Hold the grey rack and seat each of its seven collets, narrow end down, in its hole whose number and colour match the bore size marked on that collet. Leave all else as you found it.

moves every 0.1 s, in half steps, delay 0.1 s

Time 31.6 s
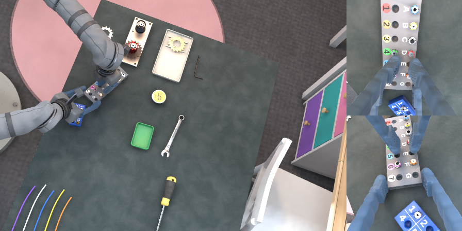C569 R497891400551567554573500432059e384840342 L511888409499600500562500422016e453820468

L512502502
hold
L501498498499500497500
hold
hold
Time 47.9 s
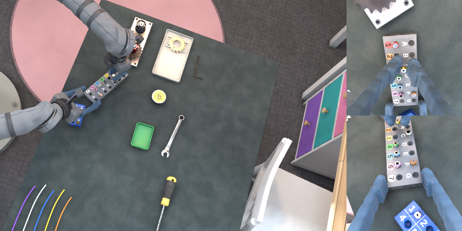C569 R497891400551567554573500432059e384840342 L517885420501600500558500419010e454821475

L486502502501474503500
hold
hold
hold
L500508500
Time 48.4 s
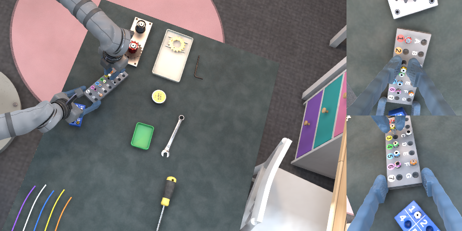C569 R497891400551567554573500432059e384840342 L514886420500600500573500432010e453823477

L500514500
L499518502
L499516502
L500516500
L501516498
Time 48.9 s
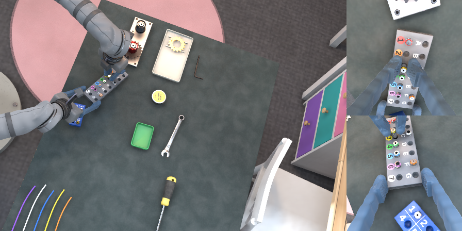C569 R497891400551567554573500432059e384840342 L514888420499600500573501432010e453824477

L500512500
L500508500498500499505
hold
hold
hold
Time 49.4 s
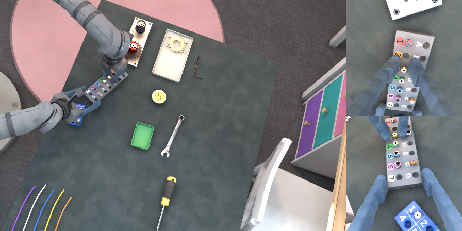C569 R497891400551567554573500432059e384840342 L514891420500600500573500432015e452825477

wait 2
L500490500
L501480498
L506478485
L511484470
L514494460
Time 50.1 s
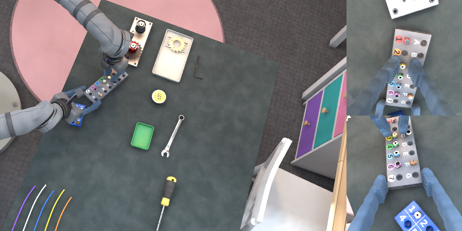C569 R497891400551567554573500432059e384840342 L515888419500600499573500432015e453824476

L514502460
L509504473
L505502487501500498500
hold
hold
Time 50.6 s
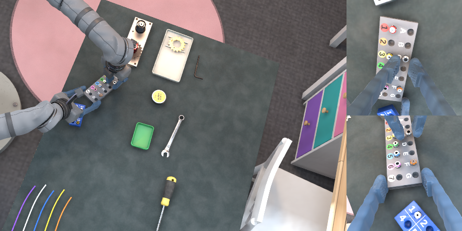C569 R497891400551567554573500432059e384840342 L517888413500600500573500431015e454819467

hold
L502508501
L502514501
L500518500
L501514498
L500510500
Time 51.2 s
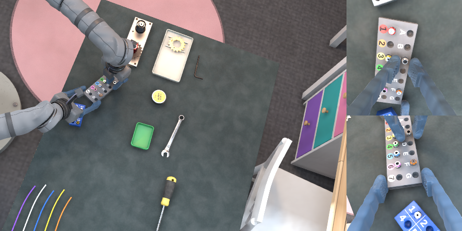C569 R497891400551567554573500432059e384840342 L517890413500600500573500432015e453819467

hold
L500502500
L500502500500500500494
hold
hold
